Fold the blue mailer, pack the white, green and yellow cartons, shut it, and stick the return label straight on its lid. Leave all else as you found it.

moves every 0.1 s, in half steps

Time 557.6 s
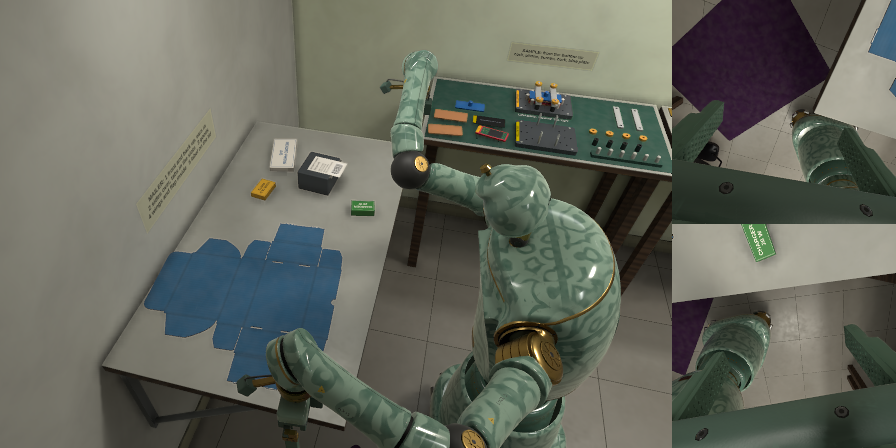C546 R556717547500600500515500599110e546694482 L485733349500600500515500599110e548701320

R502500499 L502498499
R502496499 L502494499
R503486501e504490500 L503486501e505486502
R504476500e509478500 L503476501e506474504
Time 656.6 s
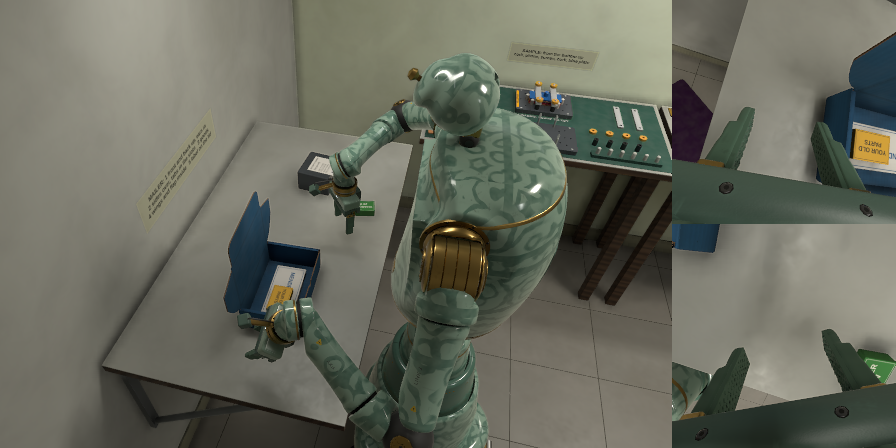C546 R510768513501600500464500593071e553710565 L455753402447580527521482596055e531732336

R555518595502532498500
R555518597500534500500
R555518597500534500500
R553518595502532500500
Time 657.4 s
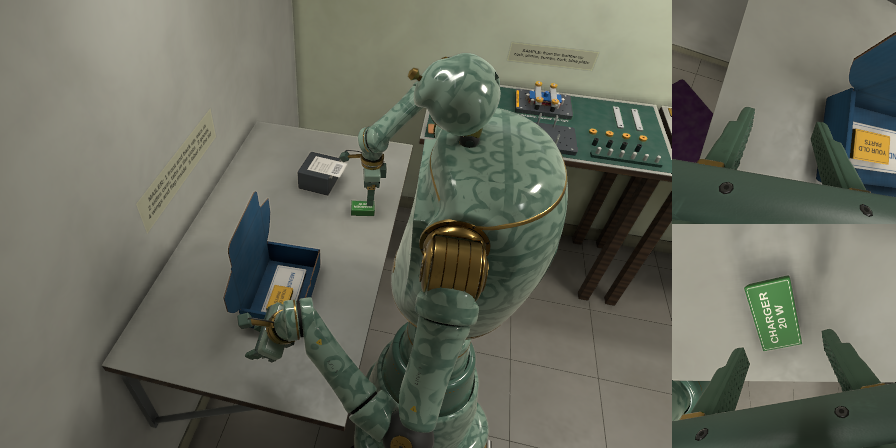C546 R530773547501600501501499600071e580684577 L455753402447580527521482596055e531732336

R495502495
R493508495
R483534489500502500500
R470562486500504500497
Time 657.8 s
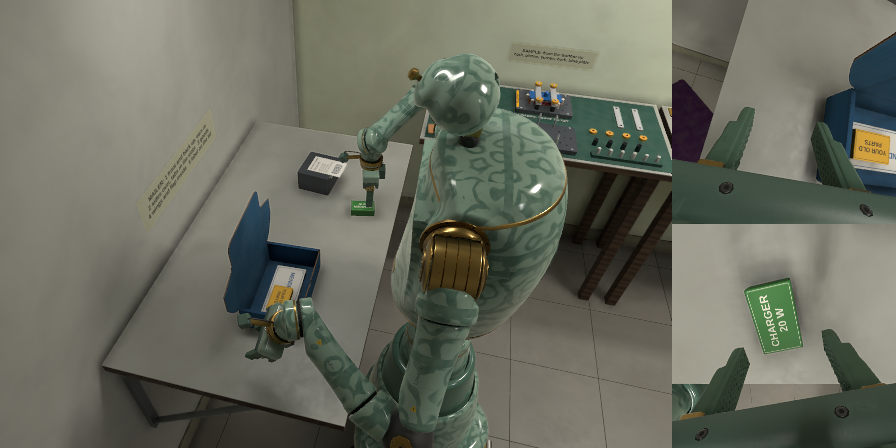C546 R528775546501600501502499600071e579687576 L455753402447580527521482596055e531732336

R473570489
R480558494500500500497
R491534498
R497514496502500500497
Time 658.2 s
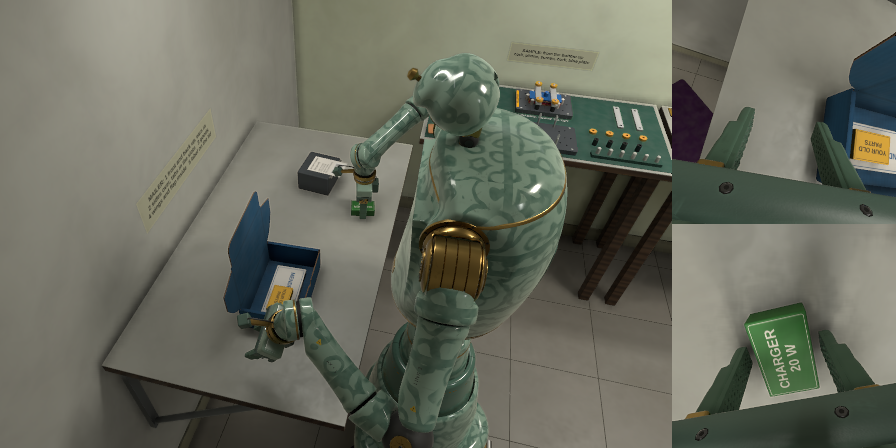C546 R525787545501600500503500600065e576696574 L455754402447580527521482596055e531732336

hold
R497500496500500500497
hold
hold
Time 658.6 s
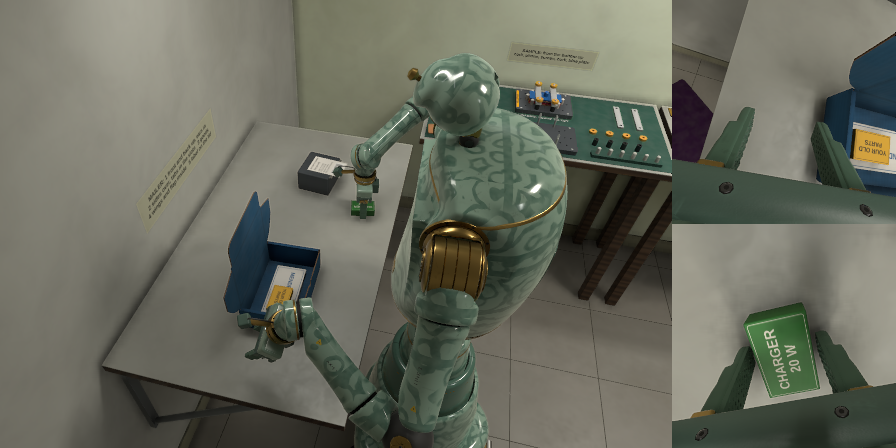C546 R525787545501600501503499600059e576696574 L455754402447580527521482596055e531732336

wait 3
R495504497
R493504495
hold
hold
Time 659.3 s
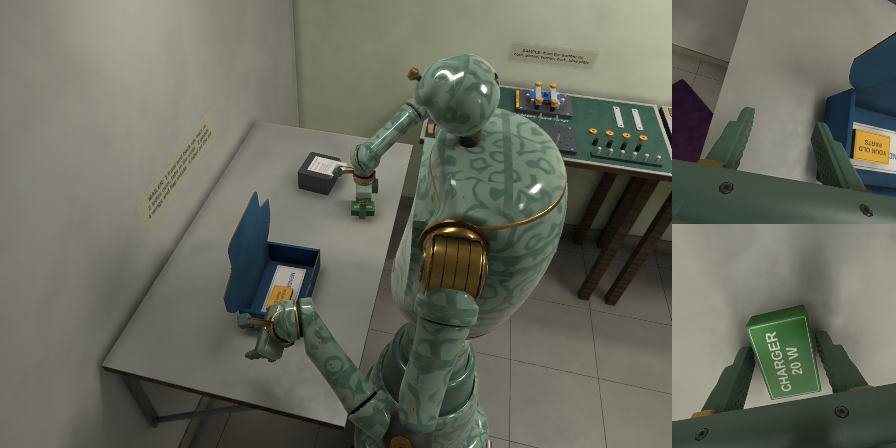C546 R524787545501600501503499600059e575697574 L455754402447580527521482596055e531732336

hold
R498502498500500498497
hold
R497502496
R497502496500500500497
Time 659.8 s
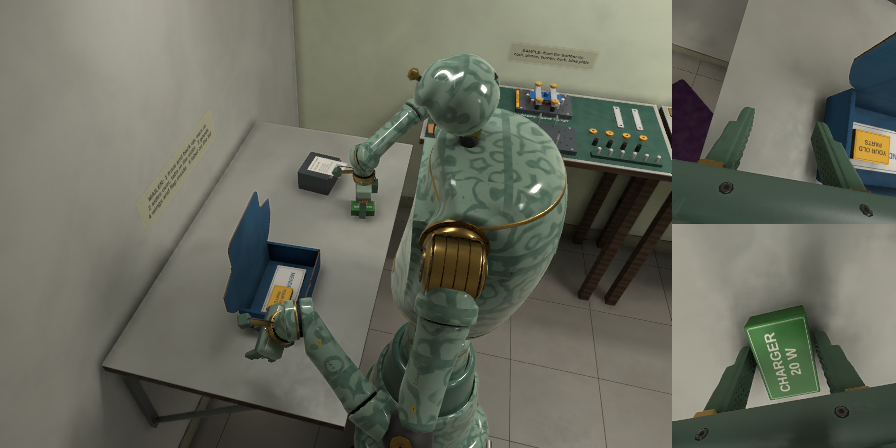C546 R524787545501600501503499600056e575697574 L455754402447580527521482596055e531732336

hold
R497502496500500500497
hold
R497502496500500500497
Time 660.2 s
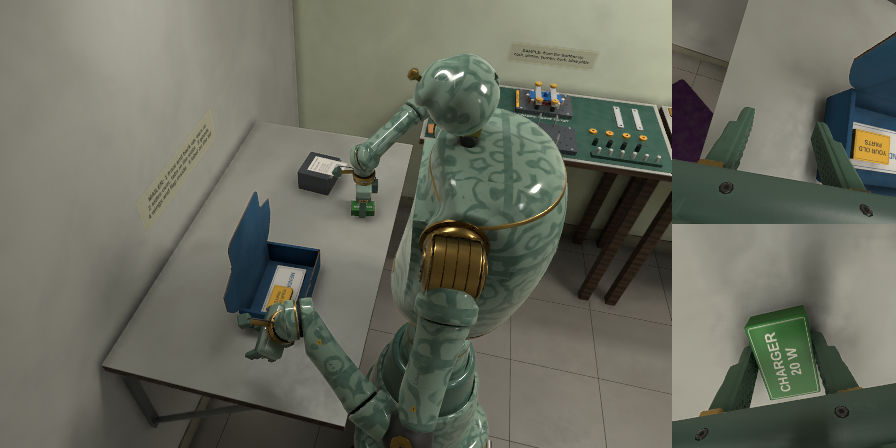C546 R524787545501600501503499600050e575697574 L455754402447580527521482596055e531732336

hold
R497502496500500500497
hold
hold
R497482496
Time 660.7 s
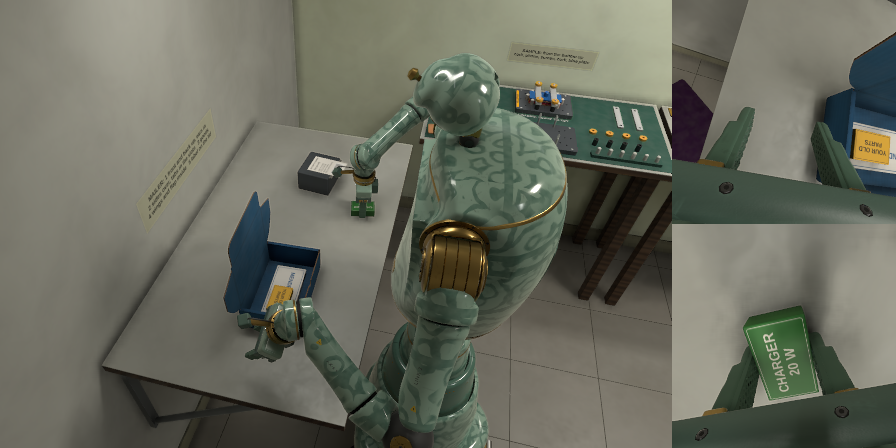C546 R524787545501600501503499600046e575697574 L455754402447580527521482596055e531732336

R495446495
R478426484500502500500
R452434467500504498500
R426452448500506498500
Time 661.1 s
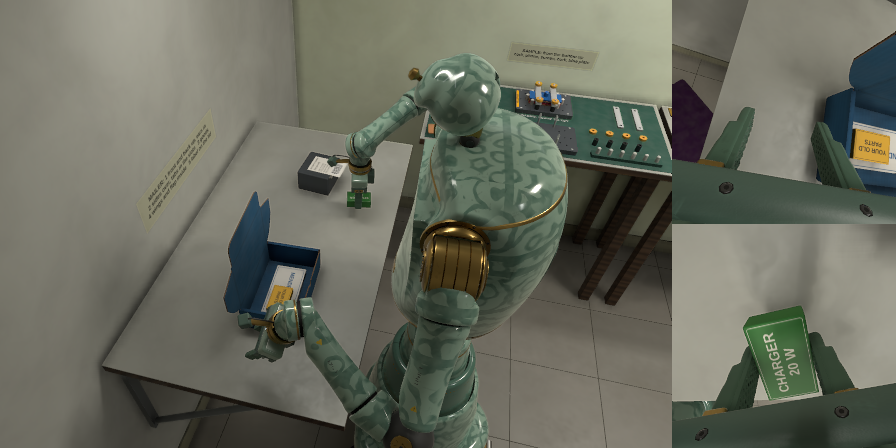C546 R518773541501600501504499600046e574694575 L455753402447580527521482596055e531732336

R407464438500506498500
R400472433500506500500
R397472430500506500500
R401474427500506500500
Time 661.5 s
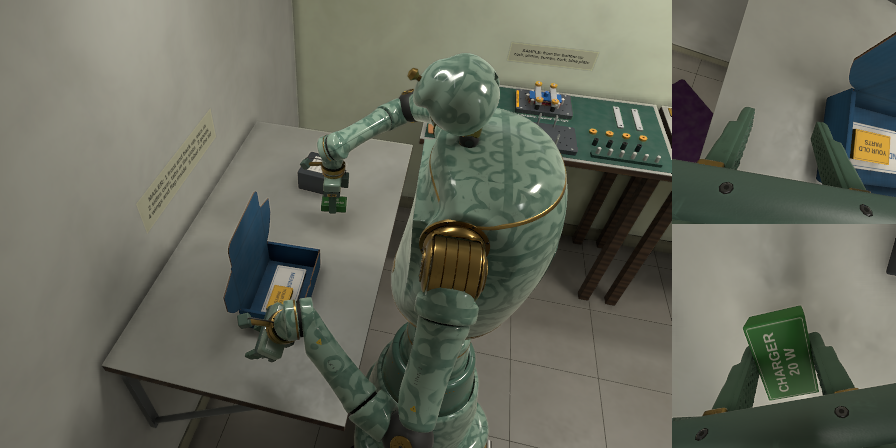C546 R498767527501600500509499600046e555705568 L455753402447580527521482596055e531732336

R407476426500506500500
R416480420500506500500
R425484414500506500500
R435490407500506500500
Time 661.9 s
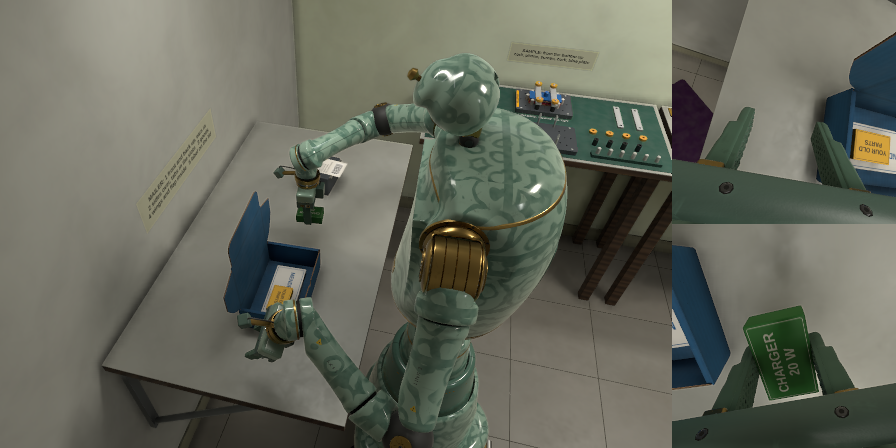C546 R482763511501600501513499599046e535710556 L455754402447580527521482596055e531732336

R446494399500506502500
R456498389500506502500e451514441
R465504383500506500500e456516438
R470506379500506500500e459514433
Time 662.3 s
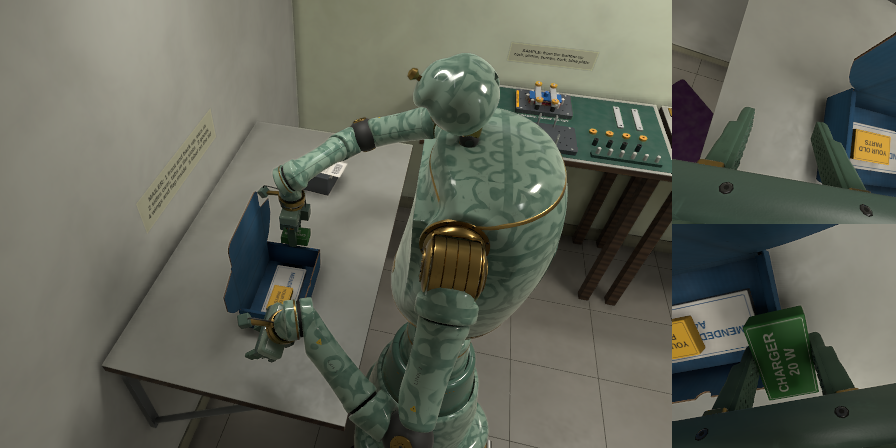C546 R473763488501600501518499598046e519712540 L455754402447580527521482596055e531732336

R472508379498506500500
R478506405
R487506450
R495504487500502502500
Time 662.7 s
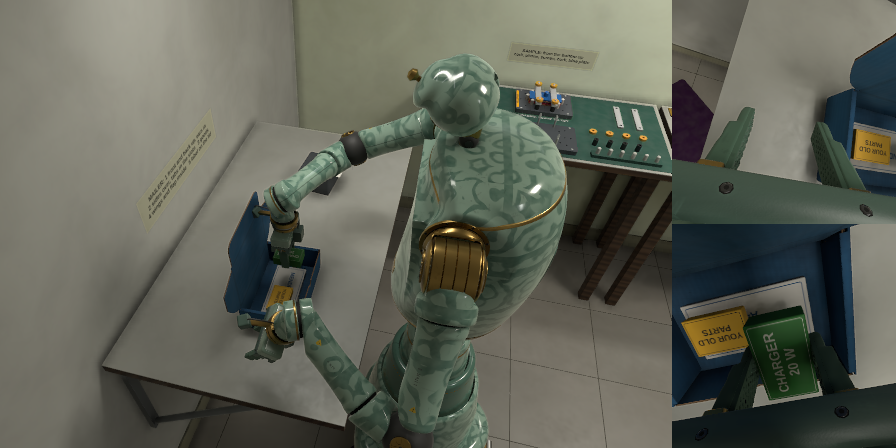C546 R470763472501600501520499598046e512713525 L455754402447580527521482596055e531732336

hold
hold
hold
hold
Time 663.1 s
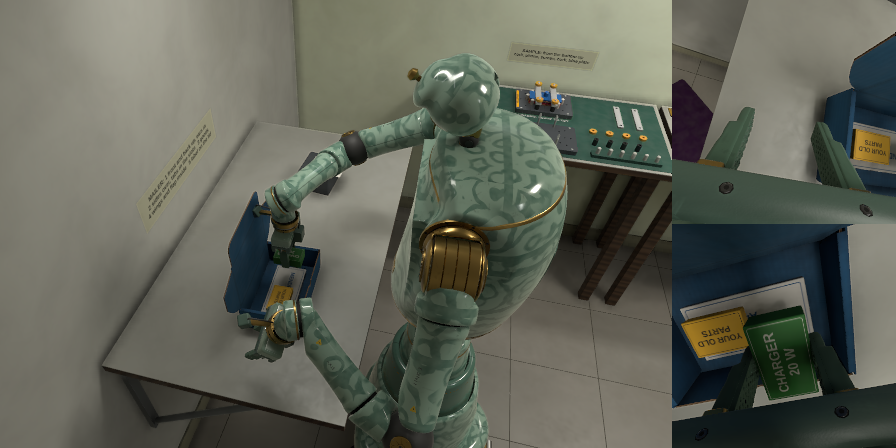C546 R470763473500600501521499598046e512713525 L455754402447580527521482596055e531732336

hold
R496506501
hold
hold
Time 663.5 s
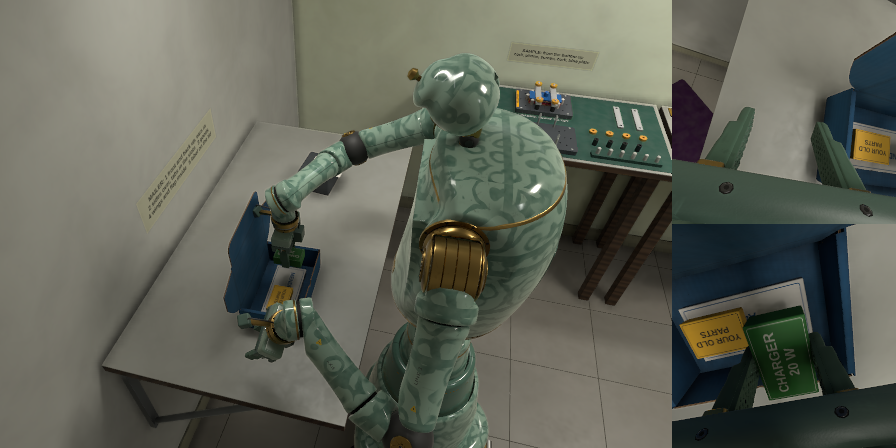C546 R470764473500600501521499598046e512713525 L455754402447580527521482596055e531732336

hold
R492532500
R488562502
R490580502
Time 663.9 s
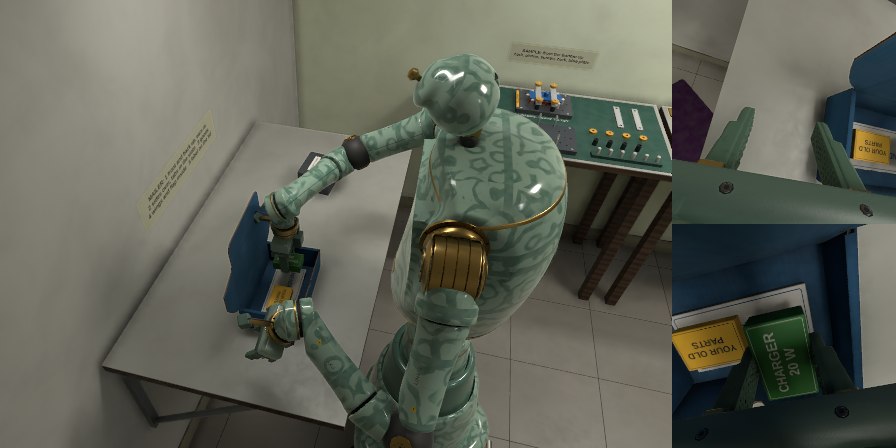C546 R469771474501600501521499598046e513716524 L455754402447580527521482596055e531732336

R494580499
R497564496
R497544496
R496522499
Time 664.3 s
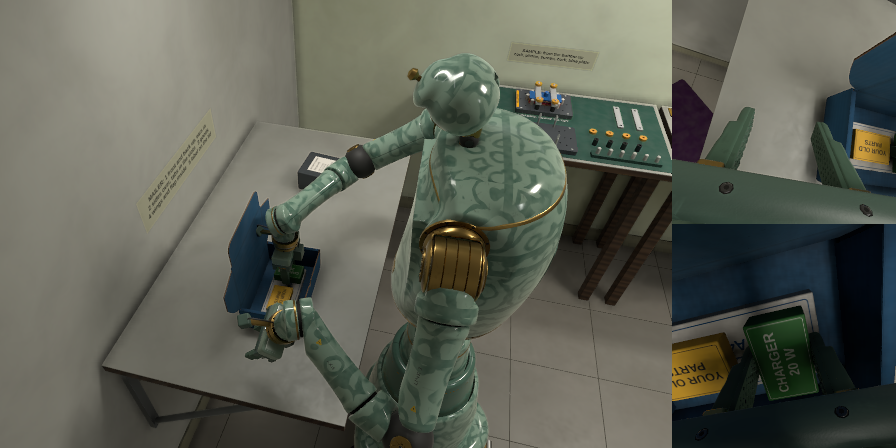C546 R469782473501600501521499598046e517721521 L455754402447580527521482596055e531732336

hold
R496504499
hold
R496504499500500498514
hold
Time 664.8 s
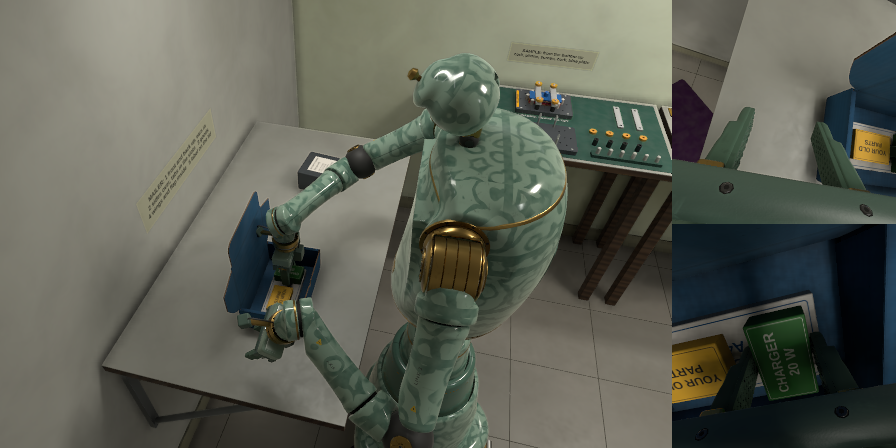C546 R469783474501600501521499598049e517721521 L455754402447580527521482596055e531732336

R495504497500500500500
hold
R498498498 L496502499502504502485
R496466499 L485488499508520507500
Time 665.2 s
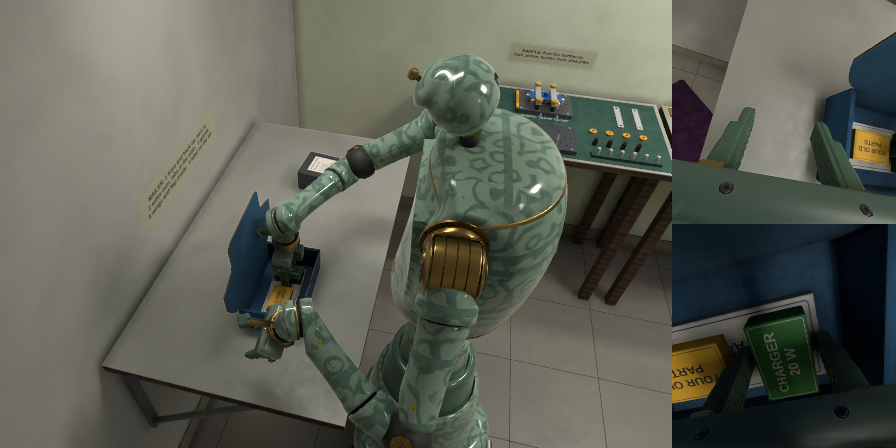C546 R469782474501600501521499598060e517721521 L455753402446580528522482596041e531732335

R496434499 L477472499513538514500
R496418503498496502500 L471462496518550519500
R498424511495492505460 L471460496518552519500
R500440529491484514460e533490577 L469458498518552519500e486464470
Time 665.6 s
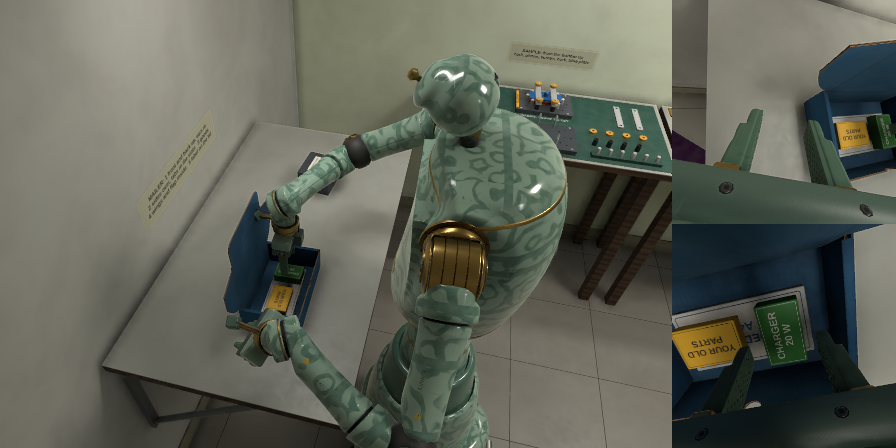C546 R469767475498600499518501598060e514715527 L450746402450570552553477582040e530723326

R503454544486476521460 L469458500518552519500e480472482
R508470560481466526485 L469458500518550519500e474482493
R510476567478460531500 L471460500518548519500e468492505
R509480572477458536500 L472464504518546519500
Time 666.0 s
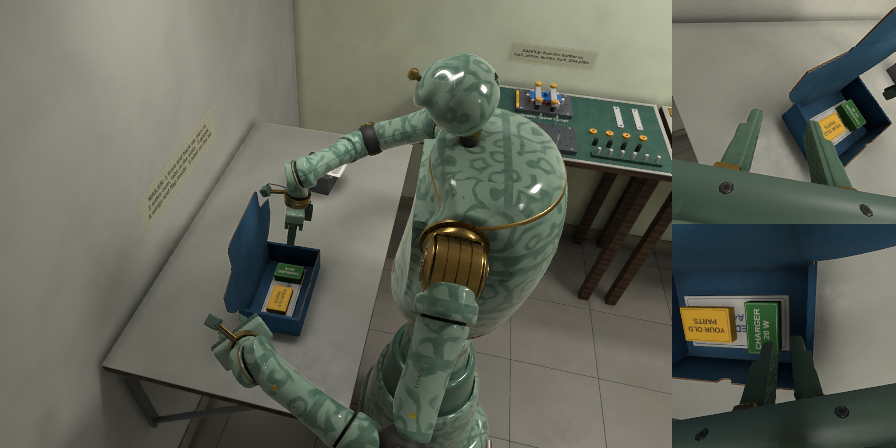C546 R471759484484598487499513599014e527717544 L445737402462557573578477558040e524719324

R509482572477458536500 L475468507516544517500
R509482570477460536500 L477472509514540516500
R506482566477460536500 L479474517515540515500
R503482561476460534500 L480474541518550519500
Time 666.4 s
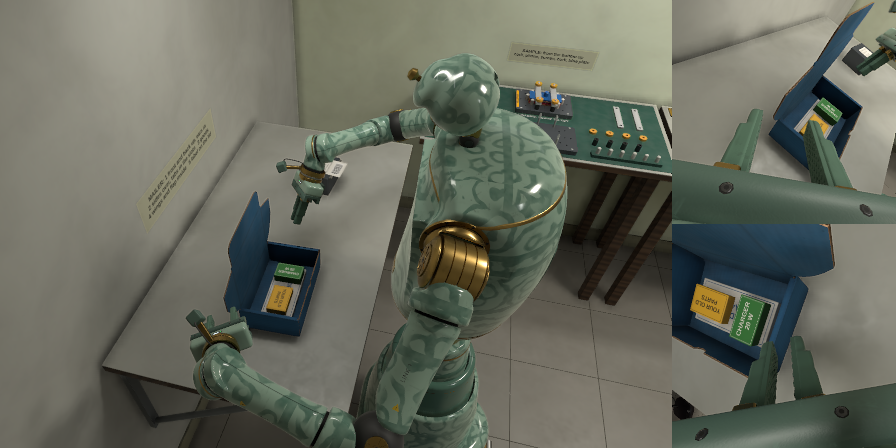C546 R474754501466585460461525588014e549715560 L440729405484543589595484526040e515720330

R495484556478462533500 L480474568521562524500
R488486550478464533500 L484482589521560522500
R480486543478462533500 L492494600516548517500
R469484537475456538500 L503502593508528511500
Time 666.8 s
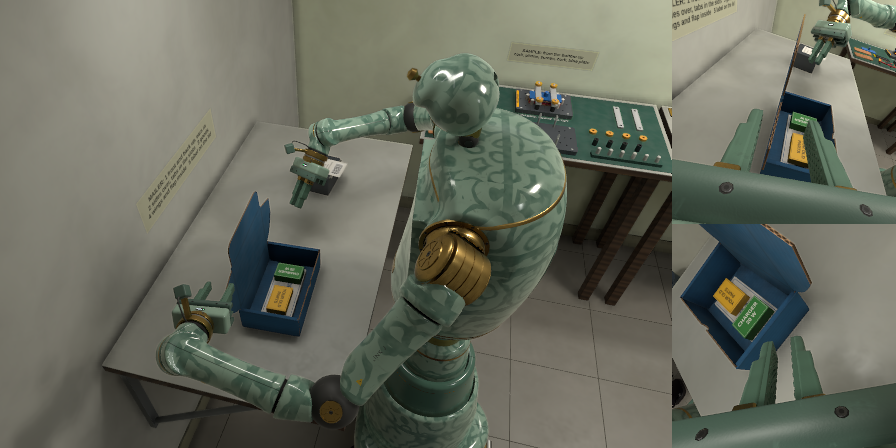C546 R473750512462569438433525569014e559713565 L438724422516530594599498484040e497720348

R455484530472452543500 L509504580503510504500
R440484515472452543500 L509506574
R429486501474456540500 L509506572
R425490491477460536500 L508506568
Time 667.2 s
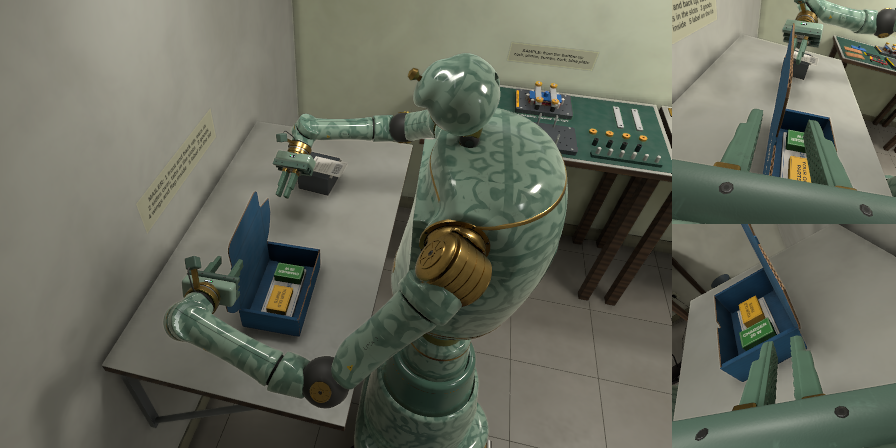C546 R462746516470544415409513539014e547719556 L441724439520529594598500479040e494722358

R429494491478464533500 L509504563
R448496488485474524500 L505504544
R476500491494488511500 L500504518
hold
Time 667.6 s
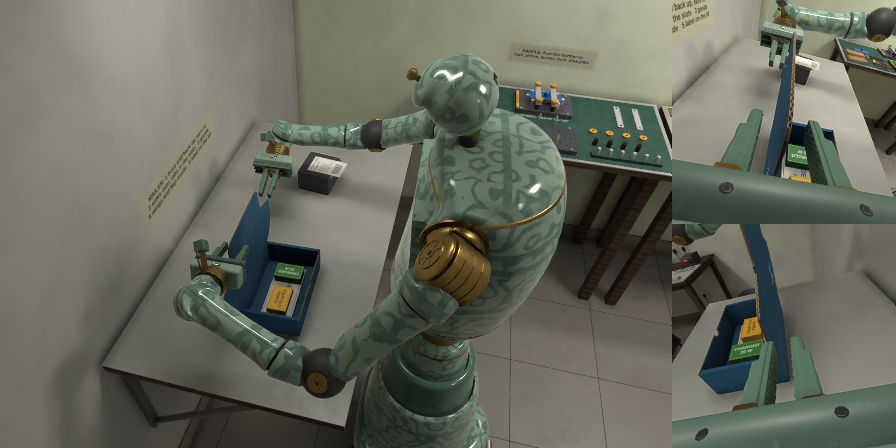C546 R452745515481529406402500520014e529717546 L443724449520529594598500480040e494724362

hold
hold
hold
hold
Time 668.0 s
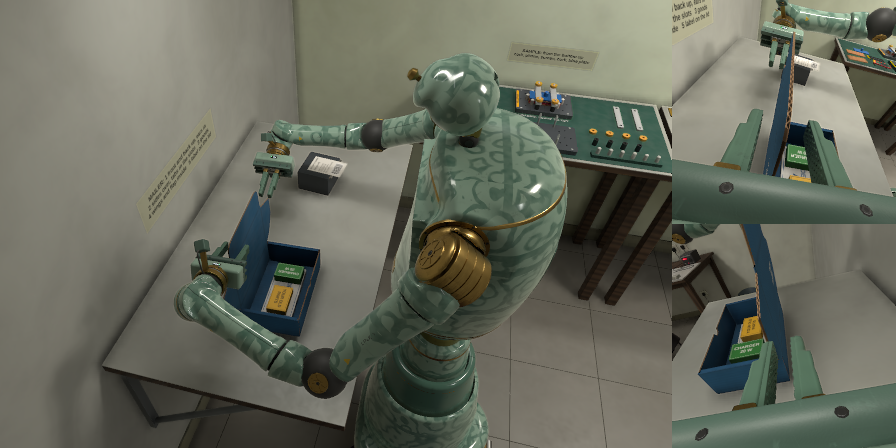C546 R452744515480530407402500520014e529717546 L443724449519529594598500480040e494724362

L493504497
hold
L493504497
hold
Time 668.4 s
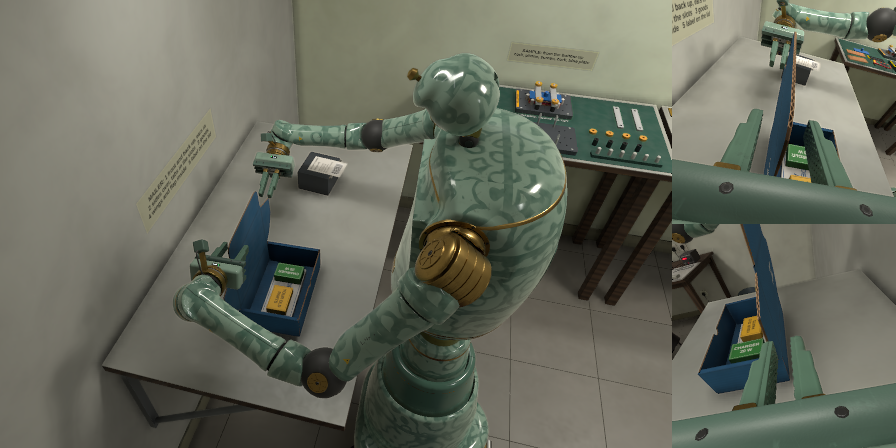C546 R452745515480530407402500520014e529717546 L443724449519529594598500480040e494724363

hold
R490502480 L498504498500500500472
R482502461 L498504498500500500460
R479502451
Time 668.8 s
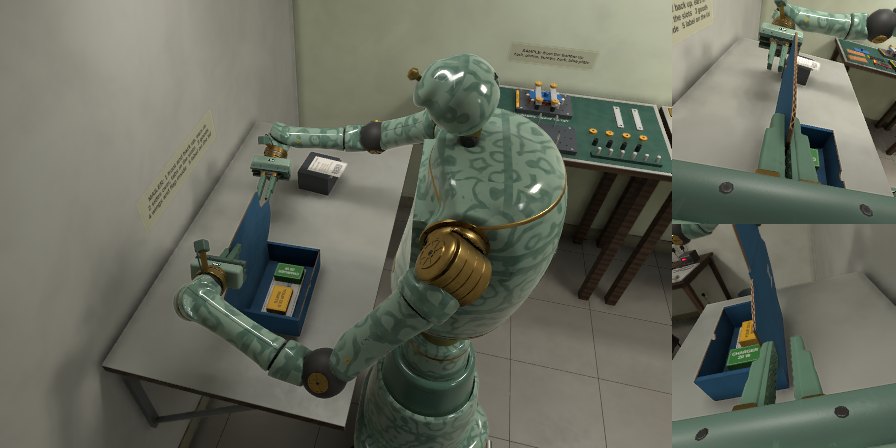C546 R450744510480530407402500520014e528717544 L443724449519529594598500480002e494724362

R482502455
R503502467
R525504481500500500514
R530504486
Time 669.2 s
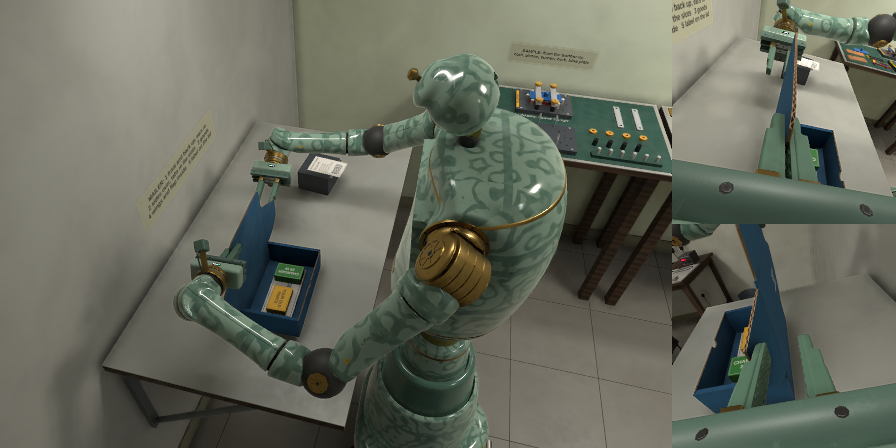C546 R452744504480530407402500521028e531720544 L443724449520529594598500479002e494724362

R524504479500500500514
R518504468
R510504461500500498510
R500504453 L494504499
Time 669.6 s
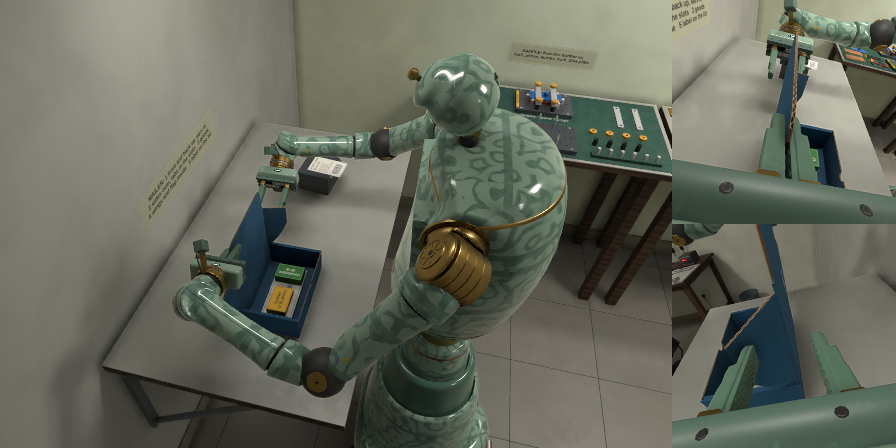C546 R456744498480530407402500521052e536723545 L443724448520529594598500479002e493724363

R494504450
R488504451
R482504455500500500496
R479504459
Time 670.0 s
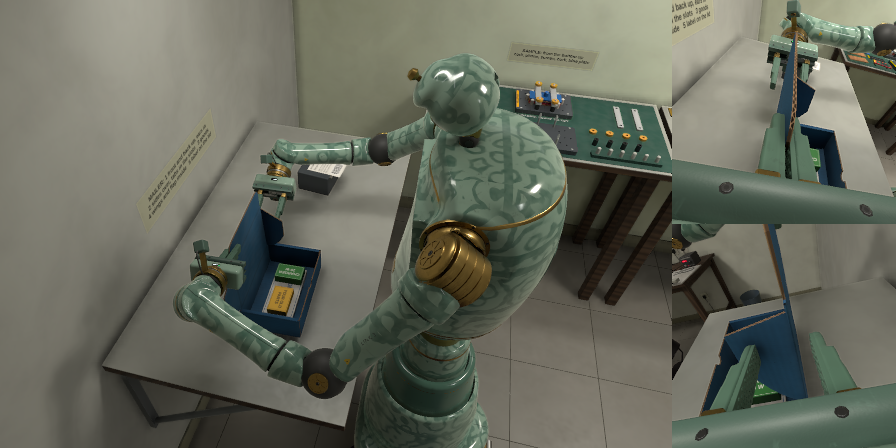C546 R454744489481530407402500520048e534725541 L443724448519529594598500480002e494724362

R478504466500500500490
R484504475
R490502480500502500486
hold
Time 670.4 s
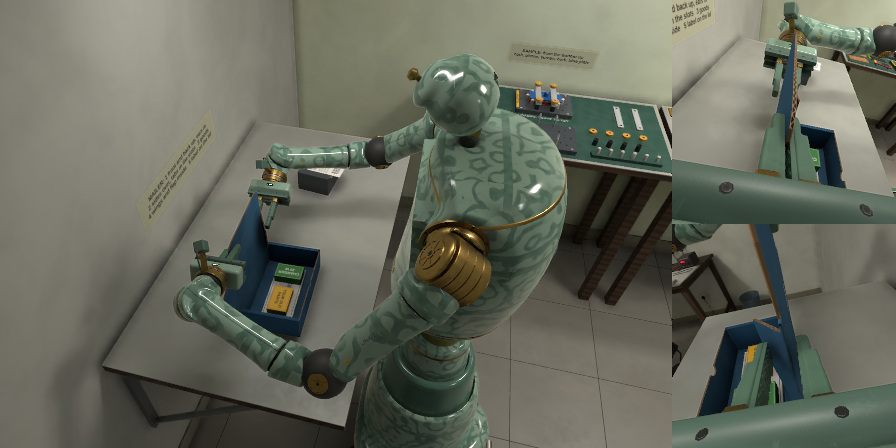C546 R452745485481530407402500520024e532726538 L443724448519529594598500480002e494724362

R495502495500500500476
hold
hold
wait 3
L496504499500498500520
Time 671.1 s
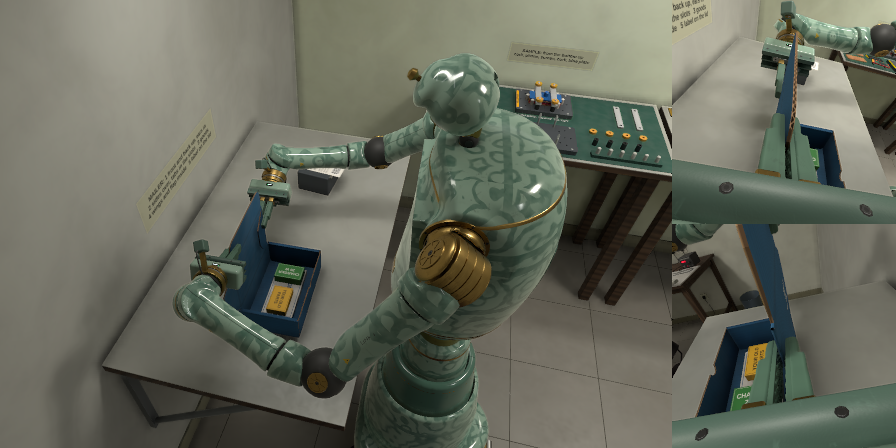C546 R452744484481530406402500520005e531726537 L443724449520529594598500479002e494724362

hold
L492504493
L488506462
L481506428
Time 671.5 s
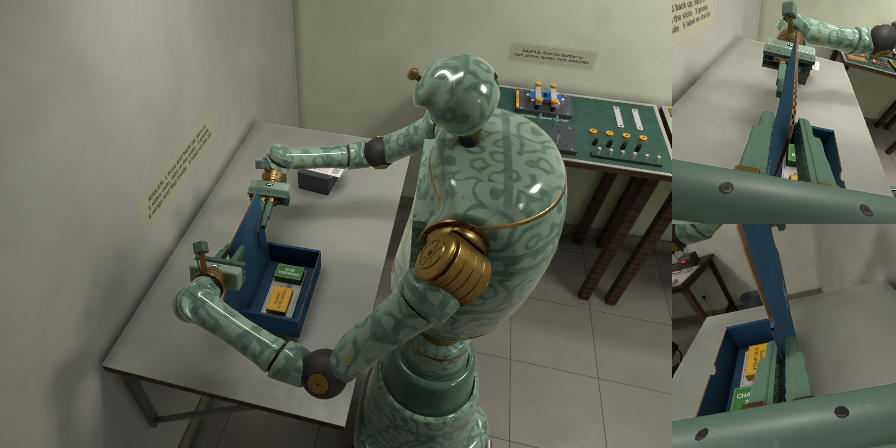C546 R452744484481530406402500520005e531726537 L442724446519529594598500480022e494723361

L474506416
L465508420500500500493
L446520440
L436532458
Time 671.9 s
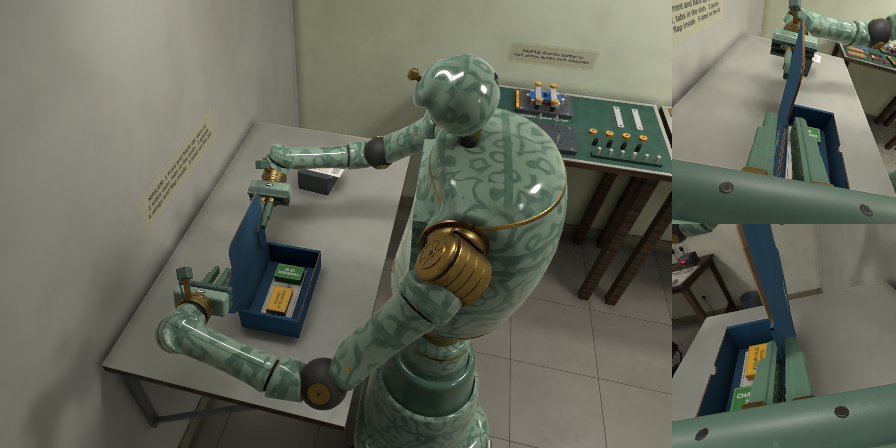C546 R452744484481530407402500520005e531726537 L436726430519529594598501480015e492719356

L452550477
L477568487
L494580493
L501576494
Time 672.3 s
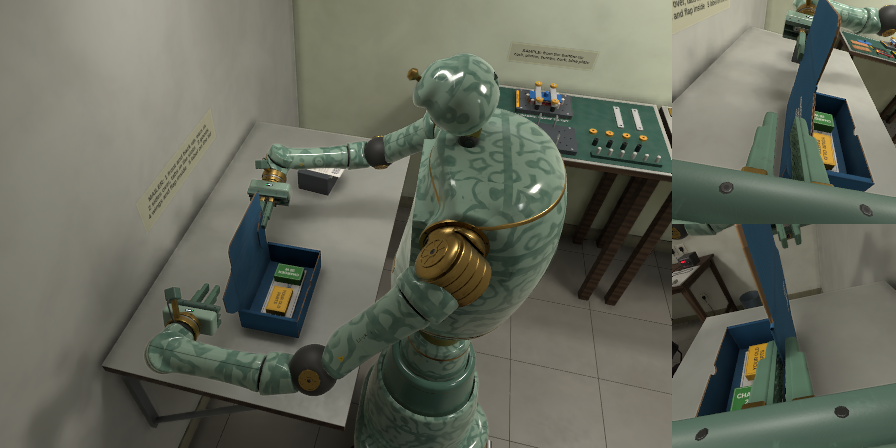C546 R452744484481530407402500520005e531726537 L431737427519529594598501480015e489718361

L515552493
L527522490500500500514
L532506495
L531504504500500500514
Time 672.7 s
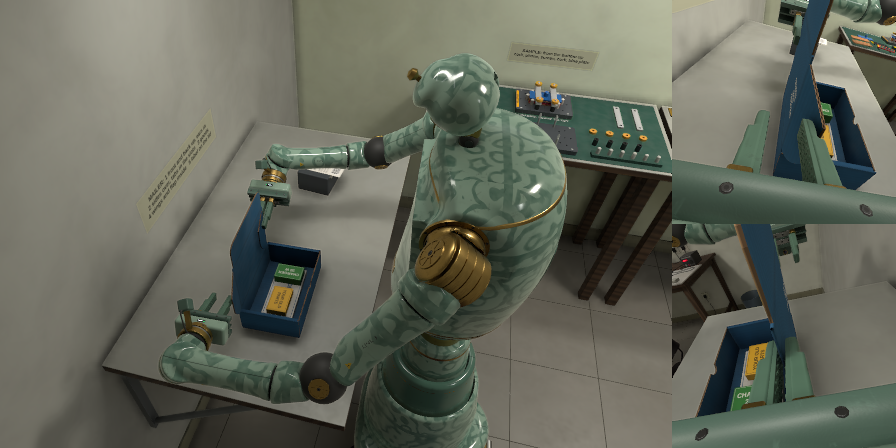C546 R452744484482530406402500518005e531725537 L436743426519529594598501480028e495723358

L526504519
L522506528500502498510
L518504539
L511504543
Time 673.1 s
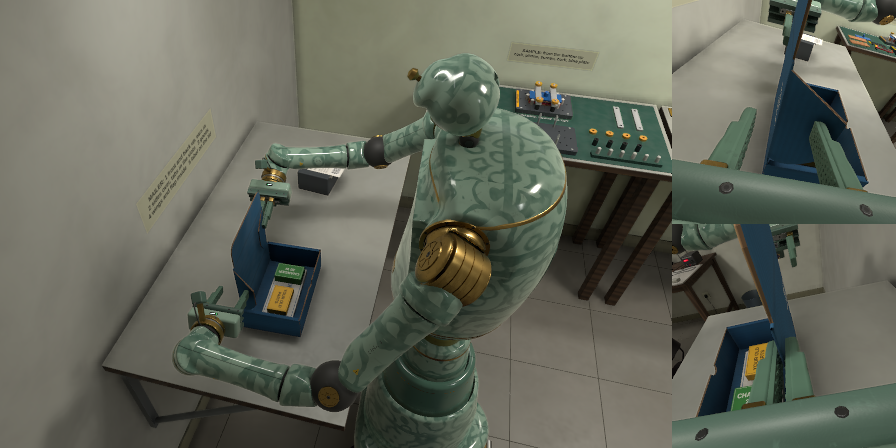C546 R452744484482530406402500519005e531725537 L442743432519529594598500480052e499727357

R495504497 L506504546
L499506543500500500496
L496506540
L493506534500500500489
